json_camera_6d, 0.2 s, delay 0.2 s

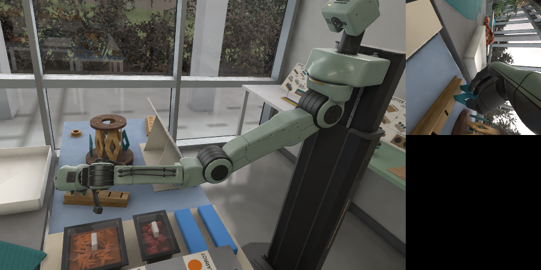R -440 177 966, -14 22 96, -99 -7 -13, 19, tips 19 37 149, 31 76 150, 8 75 150, -13 49 80. Base. Camera 1486, 11 -89 -44
{"arm": {"position": [-0.440, 0.177, 0.966], "rotation": [-0.041, 0.972, -0.232, -0.989, -0.072, -0.126], "gripper": 0.019, "thumb": [0.019, 0.037, 0.149], "index": [0.031, 0.076, 0.150], "middle": [0.008, 0.075, 0.150], "ring": [-0.013, 0.049, 0.080]}, "base": [0.000, 0.000, 0.000]}

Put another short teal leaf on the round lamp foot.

{"arm": {"position": [-0.440, 0.177, 0.966], "rotation": [-0.041, 0.972, -0.233, -0.989, -0.072, -0.126], "gripper": 0.011, "thumb": [0.019, 0.042, 0.149], "index": [0.031, 0.071, 0.150], "middle": [0.008, 0.070, 0.150], "ring": [-0.013, 0.049, 0.080]}, "base": [0.000, 0.000, -0.001]}
